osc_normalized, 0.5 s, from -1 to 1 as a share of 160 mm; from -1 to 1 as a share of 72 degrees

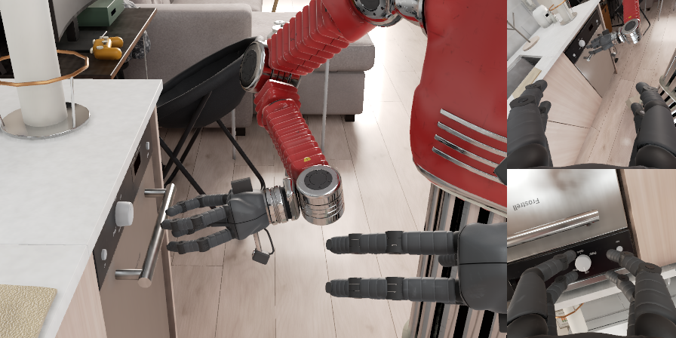R 348 -399 791, 76 -62 -21, 65 71 26, 44, tips 18 -30 147, 18 30 146, -18 30 146, -18 -30 146. L 395 30 977, -1 -84 -53, -87 28 -41, 126, tips 18 74 147, 18 -74 147, -18 -74 147, -18 74 147. Camera 792 253 1329, -60 -64 -49, -72 69 -1

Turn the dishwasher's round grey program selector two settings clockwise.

[-0.088, -0.096, 0.075, -0.090, -0.112, -0.075, 0.28, 0.000, 0.000, 0.000, 0.000, 0.000, 0.000, 0.000, 0.000, 0.000, 0.000, 0.000, 0.000, 0.000, 0.000, 0.000, 0.000, 0.000, 0.000, -1.00, 0.000, 0.000, 0.000, 0.000, 0.000, 0.000, 0.000, 0.000, 0.000, 0.000, 0.000, 0.000]
